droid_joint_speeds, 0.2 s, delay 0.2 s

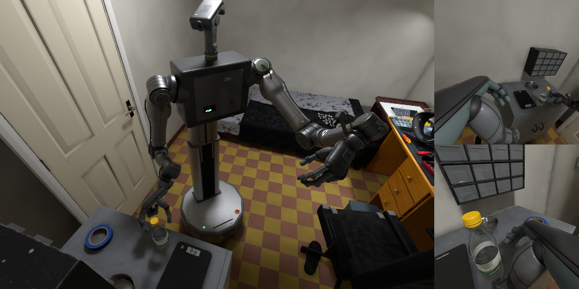R joints -17 9 134 -31 -84 103, 423 -451 99, 64 -6 -77, -9 -100 0, 81, tips 18 7 148, 28 106 149, 8 105 149, -11 48 79, -25 46 71. L joints 55 18 87 77 -104 18, 651 76 421, -48 -46 -74, -70 72 0, 61, tips 18 -16 148, 28 -95 149, 7 -95 149, -12 -48 79, -25 -46 71. Torso joints 929. Camera 933 -402 946, -68 33 -65, 44 90 0

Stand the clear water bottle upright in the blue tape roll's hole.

[0.14, 0.03, -0.16, 0.01, 0.00, 0.04, 0.39, 0.000, 0.025, 0.000, 0.000, 0.000, 0.000, 0.000, -0.011, 0.000, 0.000, 0.000, -0.005, -0.001, 0.000, -0.005, 0.00, 0.00, 0.01, 0.00, 0.00, 0.00, 0.47, 0.000, 0.000, 0.000, 0.000, 0.000, 0.000, 0.000, 0.000, 0.000, 0.000, 0.000, 0.000, 0.000, 0.000, 0.000, 0.000]
